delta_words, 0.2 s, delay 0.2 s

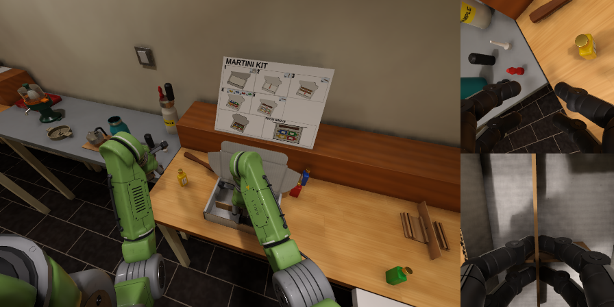R 46 675 360, 0 100 0, 31 0 95, 0, tips 18 -7 145, 18 6 146, -18 7 146, -18 -6 146. L -282 541 470, -11 82 56, 54 53 -66, 33, tips 18 25 147, 18 -25 147, -18 -25 147, -18 25 146. Base. Camera 1568, 0 72 69, 100 0 0

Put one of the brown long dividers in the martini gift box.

R left 1 down 4 tipaway 0t500507497i500488495m500488495r500512495 L right 0 open 1i500499500m500499500r500501500 B500500500
